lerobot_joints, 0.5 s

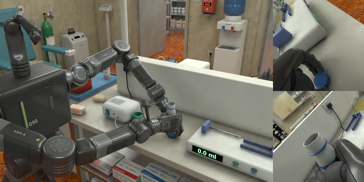R joints 76 -17 -92 59 -92 3 -109, 415 402 192, -41 89 -19, 91 42 0, 0, tips 15 49 118, 20 55 124, 4 50 122, -12 50 121, -28 54 109. L joints 29 99 -57 111 66 -26 31, 370 490 17, 0 0 -100, -100 0 0, 30, tips 15 -23 124, 24 -68 125, 6 -68 125, -10 -40 65, -21 -39 59. Torso joints 331. Camera 893 -465 750, -55 72 -42, 80 60 -3
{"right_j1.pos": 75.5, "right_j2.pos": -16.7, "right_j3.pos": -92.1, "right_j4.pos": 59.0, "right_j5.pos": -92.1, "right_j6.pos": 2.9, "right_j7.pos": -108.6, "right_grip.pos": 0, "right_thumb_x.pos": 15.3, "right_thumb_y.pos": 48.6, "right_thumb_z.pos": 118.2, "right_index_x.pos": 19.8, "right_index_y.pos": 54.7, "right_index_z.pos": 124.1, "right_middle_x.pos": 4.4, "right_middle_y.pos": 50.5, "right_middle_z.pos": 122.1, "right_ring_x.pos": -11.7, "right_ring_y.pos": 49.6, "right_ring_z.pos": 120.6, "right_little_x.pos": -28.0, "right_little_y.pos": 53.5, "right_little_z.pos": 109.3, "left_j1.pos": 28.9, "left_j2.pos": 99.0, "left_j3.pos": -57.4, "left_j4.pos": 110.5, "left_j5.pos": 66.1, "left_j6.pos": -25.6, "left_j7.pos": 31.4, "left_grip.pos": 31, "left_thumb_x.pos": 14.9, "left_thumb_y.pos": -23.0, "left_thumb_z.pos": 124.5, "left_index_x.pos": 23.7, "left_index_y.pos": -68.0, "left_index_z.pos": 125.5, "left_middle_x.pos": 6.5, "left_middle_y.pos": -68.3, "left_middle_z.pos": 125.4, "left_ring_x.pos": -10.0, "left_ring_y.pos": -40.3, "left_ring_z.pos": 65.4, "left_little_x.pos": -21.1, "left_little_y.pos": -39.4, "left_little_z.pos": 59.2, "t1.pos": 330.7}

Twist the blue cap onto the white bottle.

{"right_j1.pos": 75.6, "right_j2.pos": -16.7, "right_j3.pos": -92.1, "right_j4.pos": 58.9, "right_j5.pos": -92.1, "right_j6.pos": 3.0, "right_j7.pos": -108.6, "right_grip.pos": 0, "right_thumb_x.pos": 18.9, "right_thumb_y.pos": 66.6, "right_thumb_z.pos": 109.0, "right_index_x.pos": 19.8, "right_index_y.pos": 38.2, "right_index_z.pos": 116.7, "right_middle_x.pos": 4.6, "right_middle_y.pos": 46.8, "right_middle_z.pos": 120.2, "right_ring_x.pos": -11.5, "right_ring_y.pos": 47.8, "right_ring_z.pos": 120.0, "right_little_x.pos": -27.7, "right_little_y.pos": 54.1, "right_little_z.pos": 109.3, "left_j1.pos": 28.9, "left_j2.pos": 99.0, "left_j3.pos": -57.4, "left_j4.pos": 110.5, "left_j5.pos": 66.0, "left_j6.pos": -25.6, "left_j7.pos": 31.4, "left_grip.pos": 14, "left_thumb_x.pos": 16.1, "left_thumb_y.pos": -41.3, "left_thumb_z.pos": 120.1, "left_index_x.pos": 22.6, "left_index_y.pos": -58.2, "left_index_z.pos": 123.3, "left_middle_x.pos": 5.9, "left_middle_y.pos": -59.9, "left_middle_z.pos": 122.3, "left_ring_x.pos": -9.9, "left_ring_y.pos": -40.0, "left_ring_z.pos": 60.4, "left_little_x.pos": -20.4, "left_little_y.pos": -39.9, "left_little_z.pos": 54.3, "t1.pos": 330.8}
